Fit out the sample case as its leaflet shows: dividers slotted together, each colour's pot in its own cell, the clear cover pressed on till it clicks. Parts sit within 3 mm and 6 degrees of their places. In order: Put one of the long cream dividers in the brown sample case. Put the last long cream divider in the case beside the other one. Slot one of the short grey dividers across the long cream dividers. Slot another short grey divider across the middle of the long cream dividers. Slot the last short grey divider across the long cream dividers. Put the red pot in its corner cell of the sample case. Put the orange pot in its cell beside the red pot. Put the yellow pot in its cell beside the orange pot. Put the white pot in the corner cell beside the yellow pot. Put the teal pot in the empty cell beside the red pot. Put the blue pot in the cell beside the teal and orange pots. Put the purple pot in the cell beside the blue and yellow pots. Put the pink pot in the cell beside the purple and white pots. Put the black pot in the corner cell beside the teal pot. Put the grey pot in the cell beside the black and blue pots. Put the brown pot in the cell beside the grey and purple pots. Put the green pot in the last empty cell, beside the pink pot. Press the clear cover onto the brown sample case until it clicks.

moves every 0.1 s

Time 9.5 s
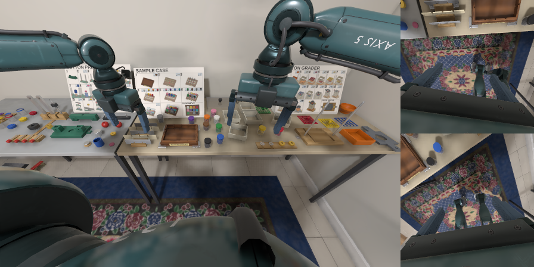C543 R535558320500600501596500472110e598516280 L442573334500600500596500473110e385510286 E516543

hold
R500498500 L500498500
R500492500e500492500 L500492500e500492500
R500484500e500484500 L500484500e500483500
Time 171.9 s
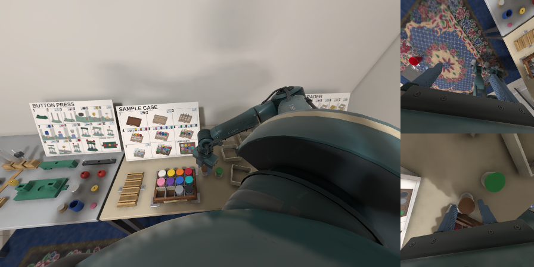C543 R505647342500600500576500435048e569553342 L380573229500600500571500571110e394510156 E455543

R500500500500500500460
R500500500500500500461
hold
hold
R500498500
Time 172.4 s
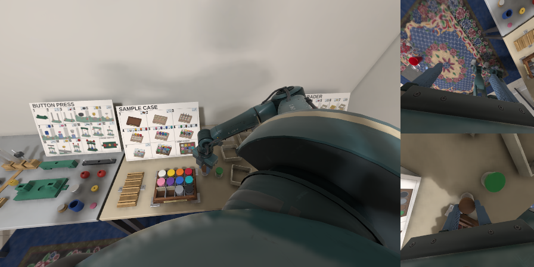C543 R505647342500600500576500436035e569553342 L380573229500600500571500571110e394510156 E455543

R499489500
R499478500
R496467498
R492461494
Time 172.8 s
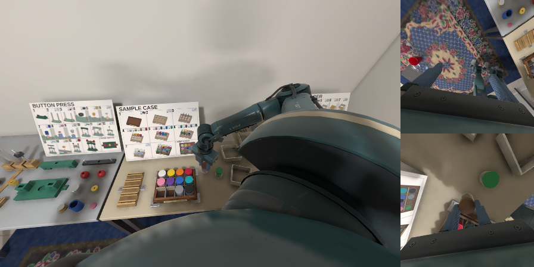C543 R505639342500600500576500435035e572551342 L380573229500600500571500571110e394510156 E455543

R483467488
R473478480
R461490471
R453497466e449513516
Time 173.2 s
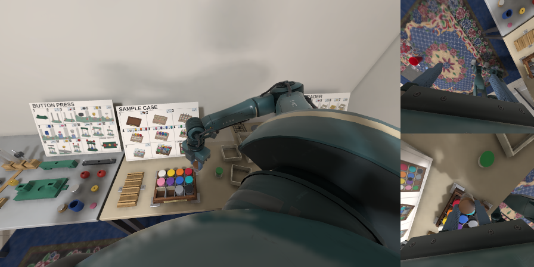C543 R493628334500600500576500435035e564551345 L380573229500600500571500571110e394510156 E455543

R450500463e442512514
R450500464
R456503467
R463508472
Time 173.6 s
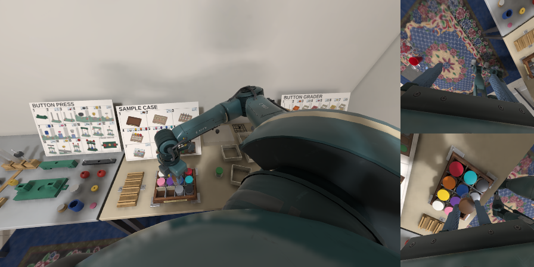C543 R475628320501600500576500435035e539557349 L380573229500600500571500571110e394510156 E455543

R477513483
R490515493
R498512498
R500508500
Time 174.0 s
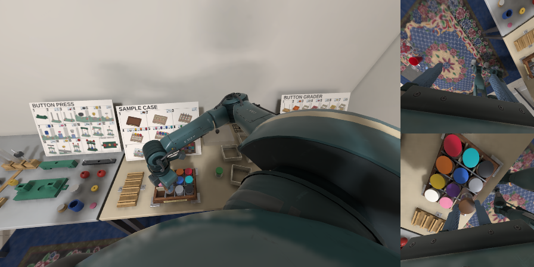C543 R466634313500600500576500435035e530561347 L380573229500600500571500571110e394510156 E455543

hold
hold
hold
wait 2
R500504500
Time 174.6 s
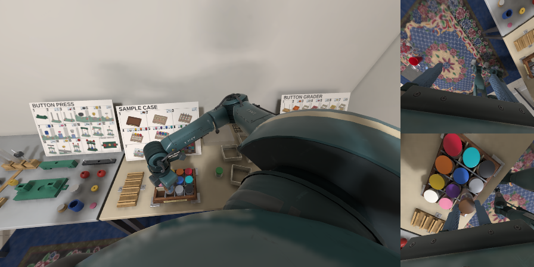C543 R466635314500600500576500435035e531562347 L380573229500600500571500571110e394510156 E455543

R501509500
R501511500
R500511500
R499513500
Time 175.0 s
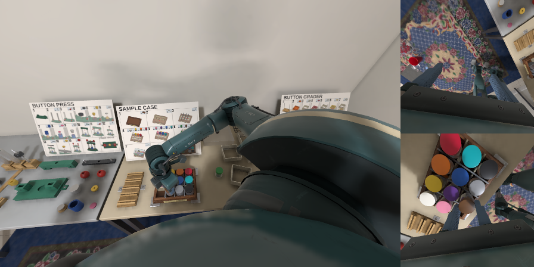C543 R466640314500600500576500435035e530564346 L380573229500600500571500571110e394510156 E455543

R500515500
R500513500
R500508500
hold
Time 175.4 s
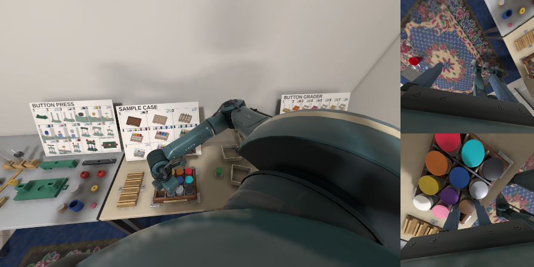C543 R466644314500600500576500435035e530566345 L380573229500600500571500571110e394510156 E455543

hold
hold
R500500500500500500513
hold
hold
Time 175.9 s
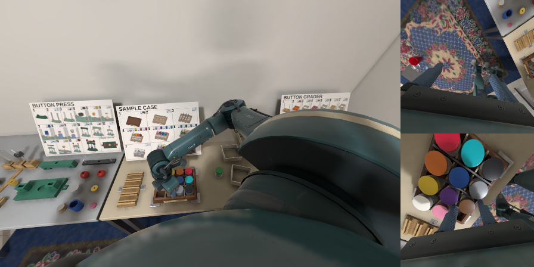C543 R466645314500600500576500435048e530566346 L380573229500600500571500571110e394510156 E455543

hold
R500495500
R500487500
R505483503
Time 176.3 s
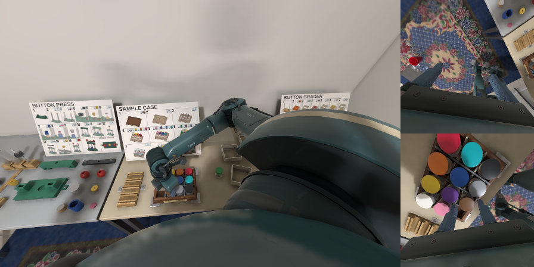C543 R467641314500600500576500436048e530565346 L380573229500600500571500571110e394510156 E455543

R514485507
R528489513
R543494520
R553498524
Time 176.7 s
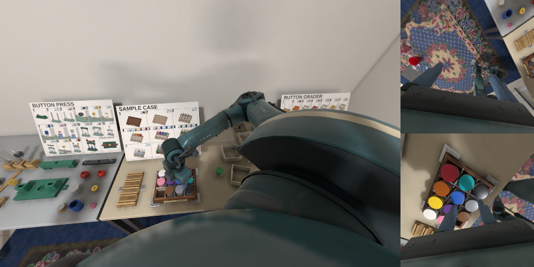C543 R481637320500600500576500435048e544560348 L380573229500600500571500571110e394510156 E455543

R557500525
R558500525
R557500525
R556501525
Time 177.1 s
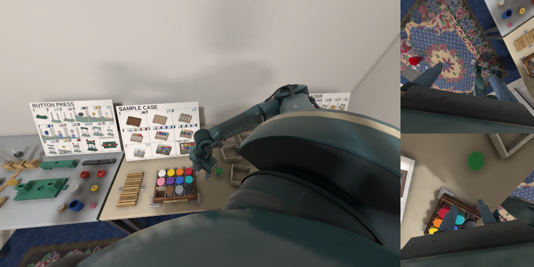C543 R506637331500600500576500436048e570552342 L380573229500600500571500571110e394510156 E455543

R554503524
R544506520
R529509514
R515509507
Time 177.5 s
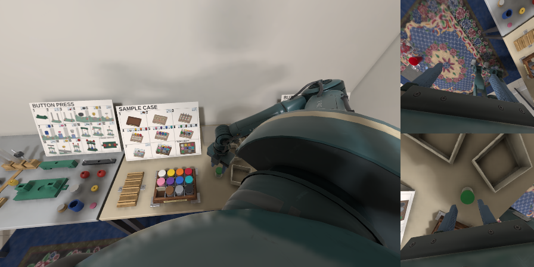C543 R522640339500600500577500436048e585545334 L380573229500600500571500571110e394510156 E455543

R505507503
R501505500
hold
hold
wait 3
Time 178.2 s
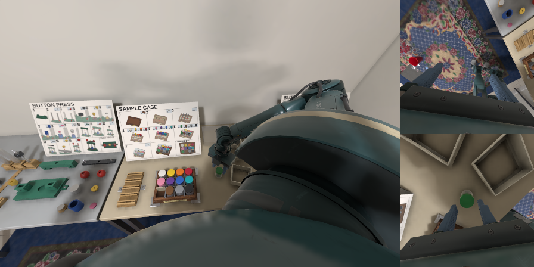C543 R523641339500600500576500436048e585545334 L380573229500600500571500571110e394510156 E455543

R500506501
R501511501
R501514500
R501512500
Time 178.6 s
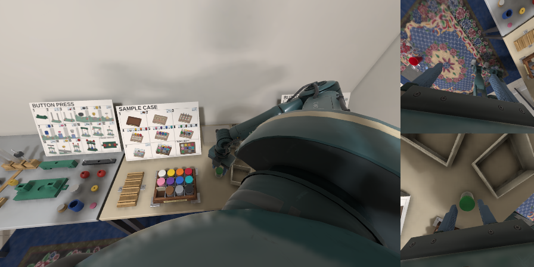C543 R523644339500600500576500436048e584547335 L380573229500600500571500571110e394510156 E455543

R500508500
hold
R500500500
hold
R500500500500500500460
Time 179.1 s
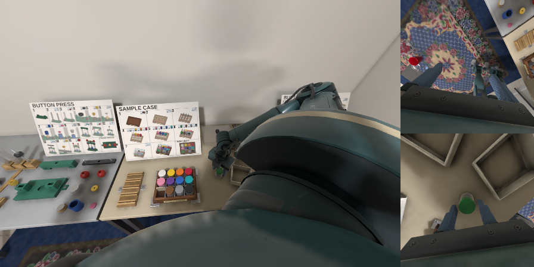C543 R523647339500600500576500436048e583548335 L380573229500600500571500571110e394510156 E455543

R500500500500500500460
R500500500500500500460
R500500500500500500465
R500498500
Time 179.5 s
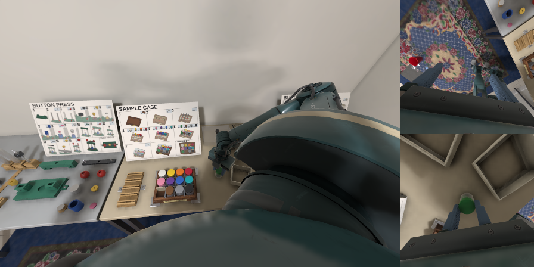C543 R523647339500600500576500436034e583548335 L380573229500600500571500571110e394510156 E455543

R500490500
R499479500
R497469499
R492464497
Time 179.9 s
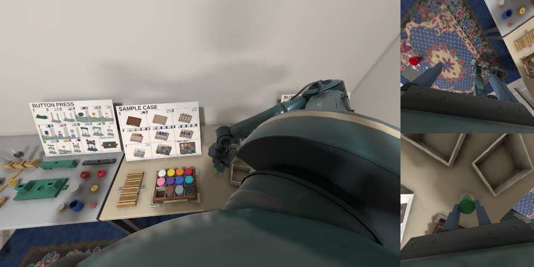C543 R523639339500600500576500436034e586545333 L380573229500600500571500571110e394510156 E455543

R480468493
R467476487
R455487482e466511524
R447494479e452513529
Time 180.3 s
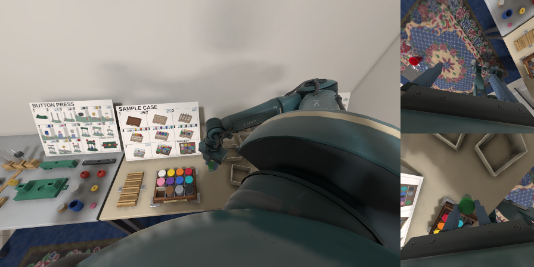C543 R512629335500600500576500435034e579546338 L380573229500600500571500571110e394510156 E455543

R444498479
R444500478
R443500477
R444500478
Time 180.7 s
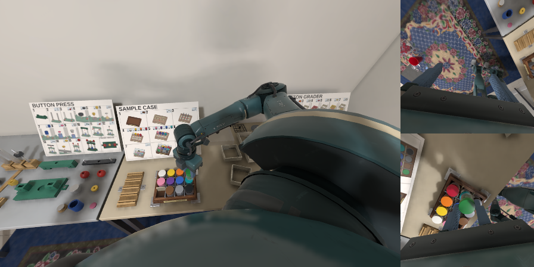C543 R485628324501600500576499435034e553553348 L380572229500600500571500571110e394510156 E455543

R444500478
R445501478
R452504480
R461508484
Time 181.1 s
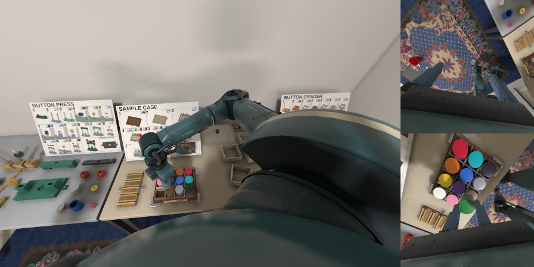C543 R462629315501600500576499435034e528559347 L380572229500600500571500571110e394510156 E455543

R477512491
R490514497e489505496
R498512500e498502499
R500508500
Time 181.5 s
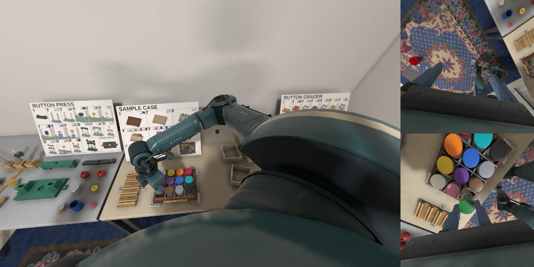C543 R456634313500600500576500435034e521562345 L380573229500600500571500571110e394510156 E455543

R501504500
hold
hold
hold
hold
